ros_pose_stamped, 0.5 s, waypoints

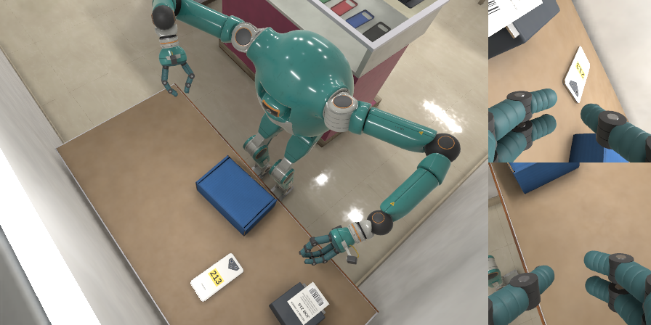R 428 -205 200, 24 53 -81, 91 -42 0, 24, tips 0 -21 146, 12 20 147, -12 20 147. L 496 473 115, 84 -36 -41, 18 -53 83, 19, tips 0 18 144, 12 -18 146, -12 -18 146. Base. Camera 830 462 1134, -36 -30 -89, -73 68 6
right_pose: {position: {x: 0.4281, y: -0.2051, z: 0.2001}, orientation: {x: -0.804, y: -0.510, z: -0.257, w: 0.165}}
right_gripper: {position: 0.0238}
right_thumb: {thumb_x: 0.0000, thumb_y: -0.0210, thumb_z: 0.1459}
right_index: {index_x: 0.0115, index_y: 0.0196, index_z: 0.1468}
right_middle: {middle_x: -0.0115, middle_y: 0.0201, middle_z: 0.1470}
left_pose: {position: {x: 0.4959, y: 0.4732, z: 0.1150}, orientation: {x: 0.782, y: 0.303, z: 0.390, w: 0.380}}
left_gripper: {position: 0.0186}
left_thumb: {thumb_x: 0.0000, thumb_y: 0.0176, thumb_z: 0.1443}
left_index: {index_x: 0.0115, index_y: -0.0181, index_z: 0.1460}
left_middle: {middle_x: -0.0115, middle_y: -0.0181, middle_z: 0.1459}
base: {forward: 0.0000, left: 0.0000, turn_left: 0.000}

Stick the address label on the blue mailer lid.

right_pose: {position: {x: 0.4291, y: -0.2086, z: 0.2007}, orientation: {x: -0.805, y: -0.509, z: -0.257, w: 0.165}}
right_gripper: {position: 0.0239}
right_thumb: {thumb_x: 0.0000, thumb_y: -0.0211, thumb_z: 0.1459}
right_index: {index_x: 0.0115, index_y: 0.0197, index_z: 0.1468}
right_middle: {middle_x: -0.0115, middle_y: 0.0202, middle_z: 0.1469}
left_pose: {position: {x: 0.4787, y: 0.5917, z: 0.1049}, orientation: {x: 0.615, y: 0.517, z: 0.391, w: 0.450}}
left_gripper: {position: 0.0232}
left_thumb: {thumb_x: 0.0000, thumb_y: 0.0207, thumb_z: 0.1451}
left_index: {index_x: 0.0115, index_y: -0.0203, index_z: 0.1466}
left_middle: {middle_x: -0.0115, middle_y: -0.0196, middle_z: 0.1464}
base: {forward: 0.0001, left: 0.0001, turn_left: 0.000}
